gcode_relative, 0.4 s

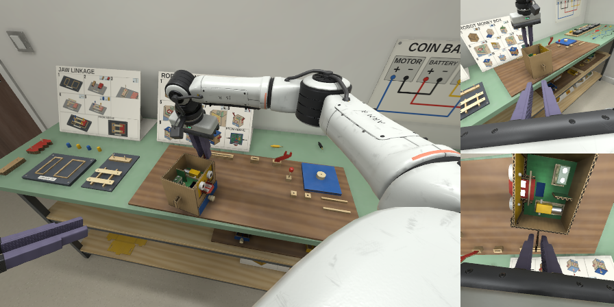R 595 -312 121, 12 -23 -97, 88 47 0, 17. L 516 55 158, 12 -91 -39, -99 -13 0, 20. Base. Head -39 40. Camera 136 -53 558, 60 -48 -64, -63 -78 0

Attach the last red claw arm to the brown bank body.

T1 G91 G1 X-2.6 Y-3.4 Z36.7 A1.5 B-0.5 C-2.5 S16.6
